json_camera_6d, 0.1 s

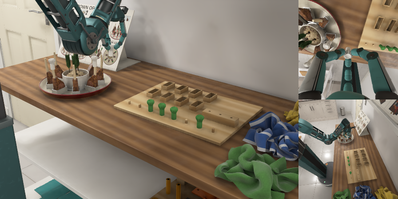R -143 -203 1338, -4 93 35, 50 32 -80, 20, tips 0 -19 152, 15 9 152, -16 9 152. Base. Camera 1415, -1 -92 -40
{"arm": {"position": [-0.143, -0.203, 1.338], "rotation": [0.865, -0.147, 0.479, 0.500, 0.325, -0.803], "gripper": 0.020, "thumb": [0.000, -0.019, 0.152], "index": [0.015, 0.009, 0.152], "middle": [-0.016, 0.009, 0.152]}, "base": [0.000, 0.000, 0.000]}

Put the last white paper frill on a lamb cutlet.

{"arm": {"position": [-0.201, -0.228, 1.371], "rotation": [0.833, -0.169, 0.527, 0.552, 0.323, -0.769], "gripper": 0.005, "thumb": [0.000, -0.011, 0.149], "index": [0.005, 0.002, 0.146], "middle": [-0.006, 0.004, 0.147]}, "base": [0.000, 0.000, 0.000]}
